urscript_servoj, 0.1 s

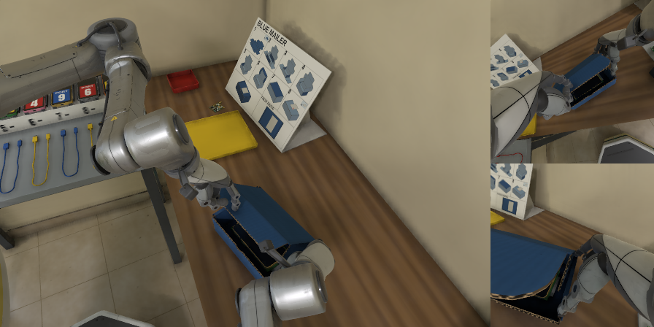R joints 43 57 -59 114 42 -48 75, 644 -162 88, -6 42 -91, 100 8 -2, 76, tips 9 -12 132, 16 113 134, 7 47 80, -11 44 71. L joints 85 34 -72 128 71 -99 116, 491 -33 226, -28 -4 -96, -95 -13 28, 0, tips 27 -85 102, 31 -119 131, 6 -44 70, -10 -41 64. Torso joints 708. Base. Camera 372 -407 795, 34 59 -74, 86 -50 -1
servoj([0.7573, 1.0003, -1.0294, 1.9824, 0.7360, -0.8455, 1.3097]) # right
rq_move(69) # right
set_thumb([0.009, -0.012, 0.132]) # right
set_index([0.016, 0.113, 0.134]) # right
set_middle([0.007, 0.047, 0.080]) # right
set_ring([-0.011, 0.044, 0.071]) # right
servoj([1.4766, 0.5965, -1.2632, 2.2292, 1.2451, -1.7282, 2.0315]) # left
rq_move(255) # left
set_thumb([0.027, -0.085, 0.102]) # left
set_index([0.031, -0.119, 0.131]) # left
set_middle([0.006, -0.044, 0.070]) # left
set_ring([-0.010, -0.041, 0.064]) # left
set_torso([0.708])
set_base([0.000, 0.000, 0.0000])

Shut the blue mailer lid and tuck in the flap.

servoj([0.7356, 0.9890, -1.0317, 1.9715, 0.7067, -0.8302, 1.3136]) # right
rq_move(106) # right
set_thumb([0.010, -0.006, 0.134]) # right
set_index([0.015, 0.113, 0.134]) # right
set_middle([0.006, 0.047, 0.080]) # right
servoj([1.4735, 0.5897, -1.2645, 2.2219, 1.2544, -1.7276, 2.0296]) # left
set_index([0.030, -0.117, 0.131]) # left
set_middle([0.006, -0.044, 0.069]) # left
set_base([0.000, 0.000, -0.0001])
